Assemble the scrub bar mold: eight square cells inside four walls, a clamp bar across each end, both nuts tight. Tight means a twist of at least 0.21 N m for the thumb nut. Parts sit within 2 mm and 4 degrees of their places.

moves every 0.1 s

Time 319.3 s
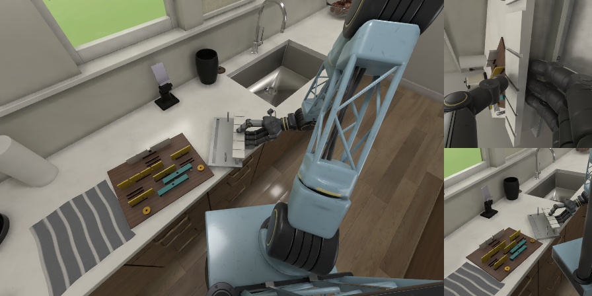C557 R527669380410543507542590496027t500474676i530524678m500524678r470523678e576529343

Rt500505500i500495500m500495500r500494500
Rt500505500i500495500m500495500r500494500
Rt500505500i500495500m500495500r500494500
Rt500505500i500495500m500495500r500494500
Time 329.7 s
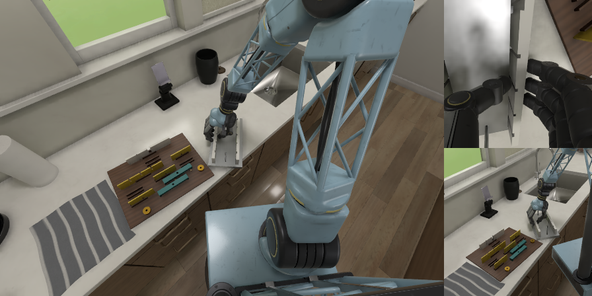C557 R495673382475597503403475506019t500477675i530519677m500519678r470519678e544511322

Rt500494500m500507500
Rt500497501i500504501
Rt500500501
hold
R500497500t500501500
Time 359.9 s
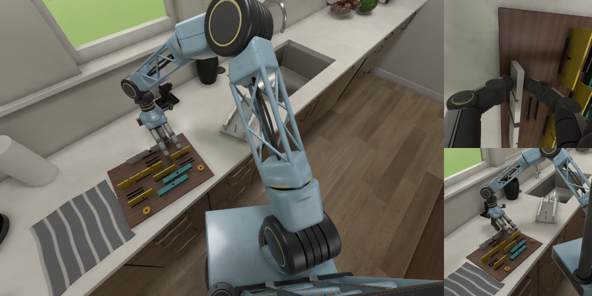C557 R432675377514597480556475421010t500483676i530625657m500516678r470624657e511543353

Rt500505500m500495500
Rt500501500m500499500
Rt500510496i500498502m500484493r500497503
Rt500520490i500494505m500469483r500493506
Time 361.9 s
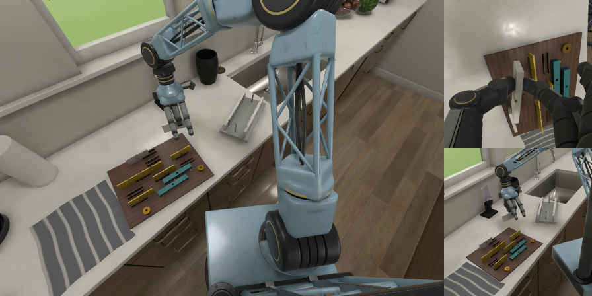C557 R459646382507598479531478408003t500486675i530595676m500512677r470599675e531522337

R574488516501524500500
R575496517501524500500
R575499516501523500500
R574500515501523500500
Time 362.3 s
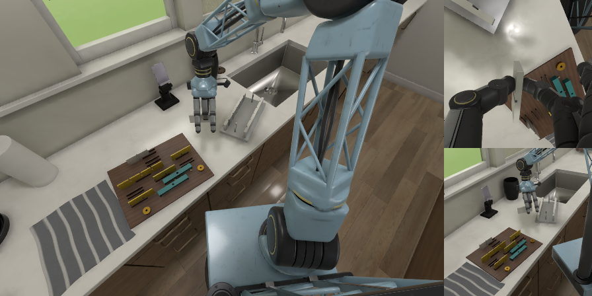C557 R489644388499598480499480402003t500486675i530595676m500512677r470599675e546513326

R573500516501523499500
R573501516501523499500
R569506515501522499500
R563513513502520499500
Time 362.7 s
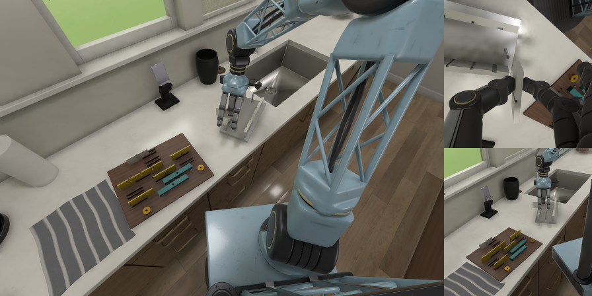C557 R517646394493598483468482407003t500486675i530595676m500512677r470599675e556510319

R547526510501515499500
R529536506501509499500
R513533503
R504521501
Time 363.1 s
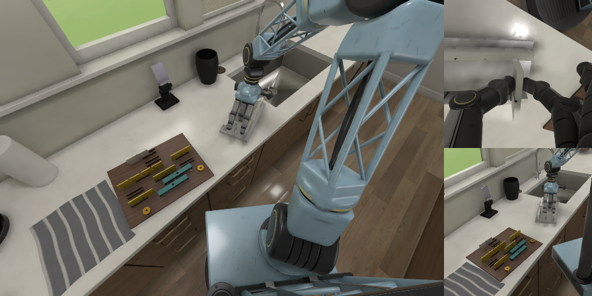C557 R528658396492598485458483411003t500486675i530595676m500512677r470599675e561513323

R500508500500500500500
hold
R500500500
hold
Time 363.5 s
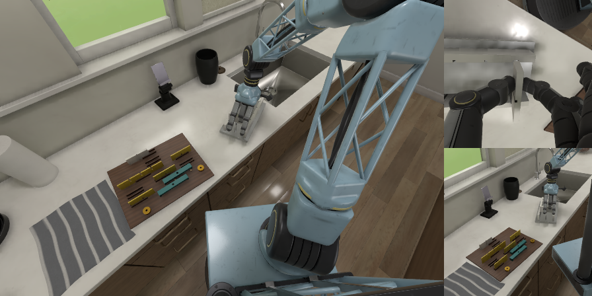C557 R528659396492598484457482411003t500486675i530595676m500512677r470599675e562514325

hold
R499501500502500499500
R498502499504500498500
R498503499504499498500
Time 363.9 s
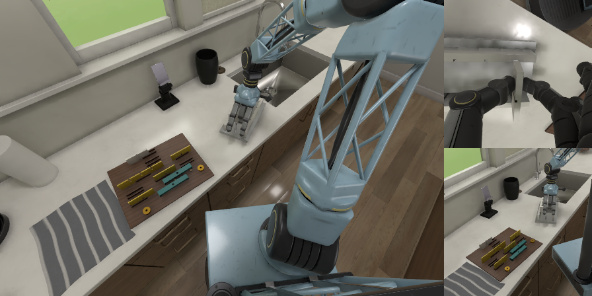C557 R528660396494599488457486411003t500486675i530595676m500512677r470599675e561513324

R499504500
R500506500
R500506500
R499506500
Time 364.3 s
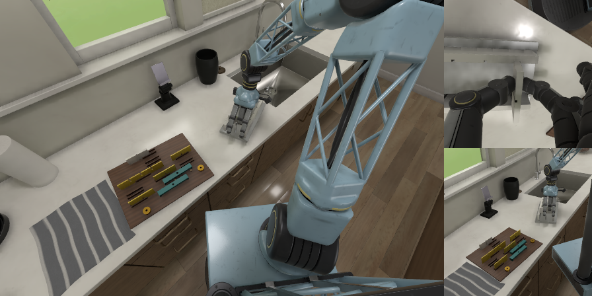C557 R528662396494599489458487410003t500486675i530595676m500512677r470599675e560514325

R500506500
R500506500
R500506500
R500505500
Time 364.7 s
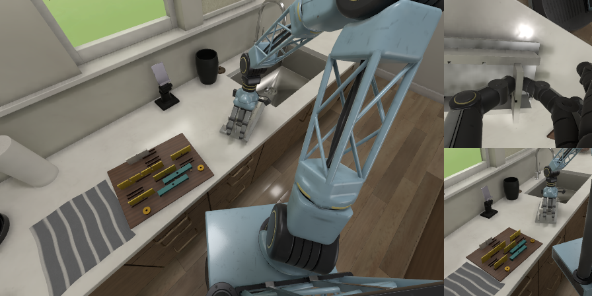C557 R528665396494599488458487410003t500486675i530595676m500512677r470599675e560515327

R501506500
R501506500
R500506500
R500506500
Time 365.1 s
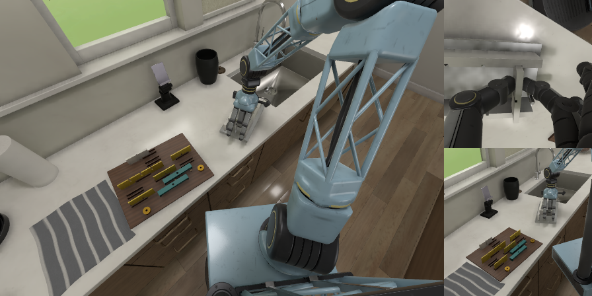C557 R528667396494599489458487410003t500486675i530595676m500512677r470599675e560516328

R500506500
R500506500
R500506500
R500505500
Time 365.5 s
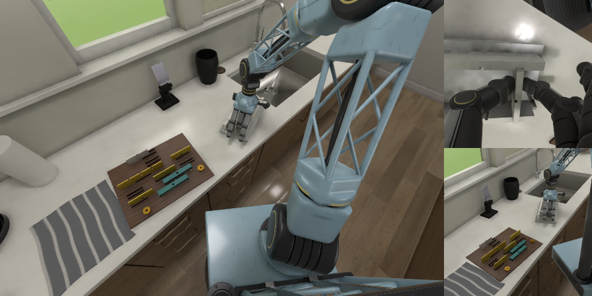C557 R528670396494599488458487410003t500486675i530595676m500512677r470599675e561517330

R500505500
R500506500
R500506500t500527486m500462478r500499500e496502503
R500506500
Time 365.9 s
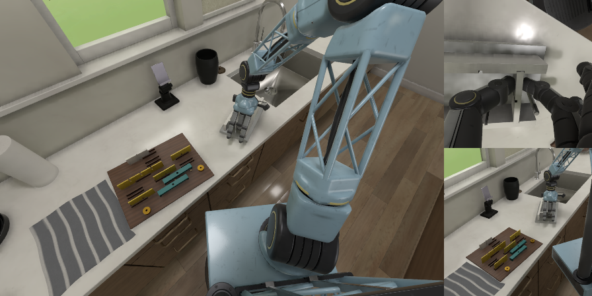C557 R528672396494599488458487410003t500486675i530595676m500512677r470598675e560518331

R499505500
R500500500r500497501
hold
hold
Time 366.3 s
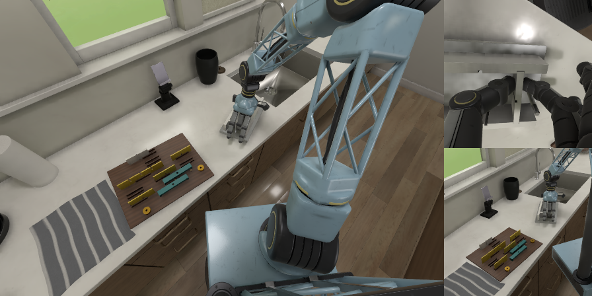C557 R528672396494599489458487410003t500486675i530595676m500512677r470595676e560518332

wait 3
Rt500524487m500465480
Rt500511495m500483493
Rt500499500m500499500
Rm500501500
hold
Rt500500499
Rt500498500m500501500
Rt500496500m500503500
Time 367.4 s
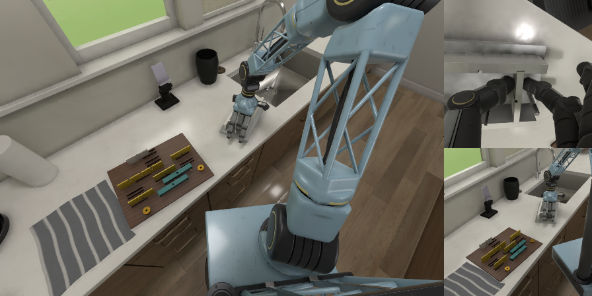C557 R528672396494599489458487410008t500484675i530595676m500515677r470595676e560518332

R501500500t500496500
Ri500502499r500502499
Rt500498500i500515492r500515492
Ri500519489m500501501r500520489
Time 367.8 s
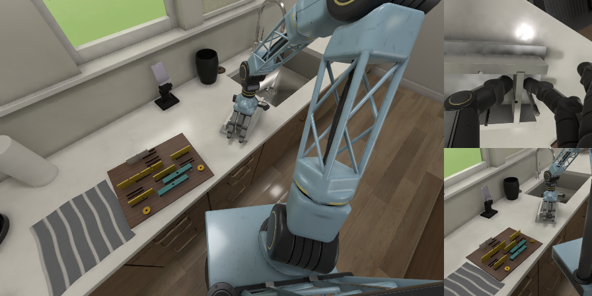C557 R528672396494599489458487410015t500480675i530598675m500518677r470598675e560518332

Rt500499501i500519489m500501501r500520488
R500498500t500497501i500515489m500503501r500515489
R500494500i500512491m500503500r500510491
R500489499i500508493r500507494
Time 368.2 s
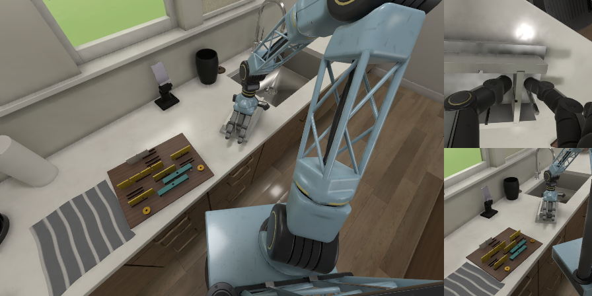C557 R528671396494599489458487410019t500478676i530619662m500520678r470620661e560517331

R500482499
R500478500t500499500i500502498r500503498
R499476500
R499475500500501500500i500501499
